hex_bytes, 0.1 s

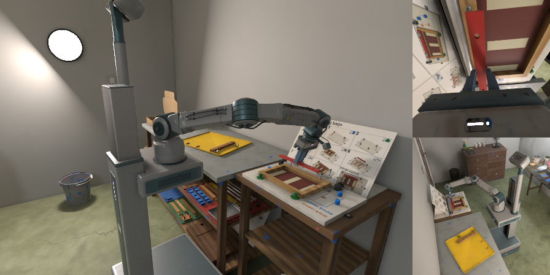R 437 425 1014, -18 95 27, -86 -1 -52, 23. Base. Camera 522, 0 29 96, 100 1 0

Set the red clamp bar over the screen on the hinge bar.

87C7E27E8820809803FEE800800800
